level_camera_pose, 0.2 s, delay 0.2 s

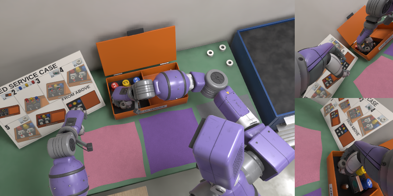R -139 1232 529, 0 100 0, -93 0 36, 24, tips 15 25 124, 24 63 126, 6 65 125, -10 43 56. L -273 1097 391, 0 98 17, -1 17 -98, 37, tips 15 -20 124, 21 -73 126, 4 -73 125, -12 -73 121. Base. Camera 1300, -2 91 41, 100 3 0
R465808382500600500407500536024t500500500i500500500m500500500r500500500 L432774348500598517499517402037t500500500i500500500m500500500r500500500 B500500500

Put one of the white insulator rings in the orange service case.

R465811382500600500407500536010t502515497i499492498m500494498 L432774348501598517499517402037
